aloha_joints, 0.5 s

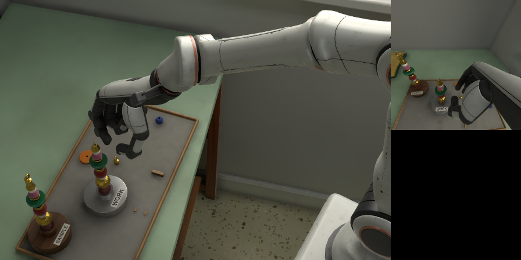R joints 3 3 124 35 26 -24, 596 78 142, -2 43 -90, 97 -20 -12, 9, tips 24 45 155, 25 89 157, 9 62 105, -14 58 93, -31 55 84. Torso joints 464. Base. Camera 102 588 1144, 30 -51 -80, -86 -52 0
[0.060, 0.056, 2.172, 0.609, 0.460, -0.410, 0.06, 0.024, 0.045, 0.155, 0.025, 0.089, 0.157, 0.009, 0.062, 0.105, -0.014, 0.058, 0.093, -0.031, 0.055, 0.084, 0.464, 0.000, 0.000, 0.000]

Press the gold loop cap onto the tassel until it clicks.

[0.101, 0.181, 2.163, 0.884, 0.398, -1.029, 0.06, 0.024, 0.045, 0.155, 0.025, 0.087, 0.156, 0.009, 0.062, 0.105, -0.014, 0.058, 0.093, -0.030, 0.056, 0.085, 0.464, 0.000, 0.000, 0.000]
